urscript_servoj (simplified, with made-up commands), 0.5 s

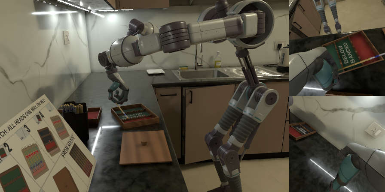R joints 74 65 -40 121 -124 82 -135, 677 -332 1066, 0 0 -100, 100 0 0, 119, tips 21 -14 152, 30 130 154, 6 130 155. L joints 110 24 -102 80 96 -85 -103, 763 86 883, 40 27 -88, 84 27 47, 0, tips 24 -49 132, 28 -67 135, 9 -55 81. Torso joints 471. Base. Camera 814 1361 1284, -16 -95 -28, -98 18 -4
right: servoj([1.2855, 1.1401, -0.6978, 2.1095, -2.1672, 1.4366, -2.3640])
right: rq_move(0)
right: set_thumb([0.021, -0.014, 0.152])
right: set_index([0.030, 0.130, 0.154])
right: set_middle([0.006, 0.130, 0.155])
left: servoj([1.9182, 0.4182, -1.7764, 1.3906, 1.6773, -1.4813, -1.7937])
left: rq_move(255)
left: set_thumb([0.024, -0.049, 0.132])
left: set_index([0.028, -0.067, 0.135])
left: set_middle([0.009, -0.055, 0.081])
set_torso([0.471])
set_base([0.000, 0.000, 0.0000])

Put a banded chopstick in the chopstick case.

right: servoj([1.2879, 1.1411, -0.6953, 2.1103, -2.1644, 1.4371, -2.3643])
left: servoj([1.9054, 0.3883, -1.7910, 1.3512, 1.7054, -1.4881, -1.8699])
left: set_thumb([0.025, -0.052, 0.131])
left: set_index([0.028, -0.065, 0.134])
left: set_middle([0.009, -0.054, 0.082])
set_torso([0.470])
